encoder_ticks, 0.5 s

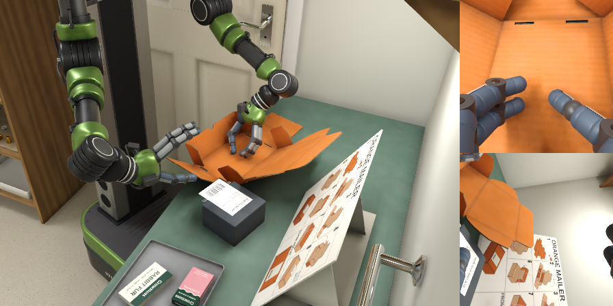R joints 33 7 81 47 -101 -99, 503 -239 212, 32 95 -2, 5 1 100, 126, tips 0 -75 145, 12 74 147, -12 74 147. L joints -5 2 70 38 -102 -14, 424 33 23, 20 -68 -70, -98 -7 -21, 21, tips 0 21 146, 12 -18 146, -12 -18 146. Torso joints 745. Base. Camera 1133 -834 908, -51 59 -62, 75 67 2
2423,2123,2972,2587,903,917,126,0,-75,145,12,74,147,-12,74,147,1995,2075,2847,2481,888,1889,21,0,21,146,12,-18,146,-12,-18,146,745,0,0,2048

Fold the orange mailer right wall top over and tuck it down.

2303,2276,2722,2621,1035,970,126,0,-75,145,12,74,147,-12,74,147,1994,2074,2847,2480,889,1888,23,0,21,146,12,-18,147,-12,-18,146,745,0,0,2048
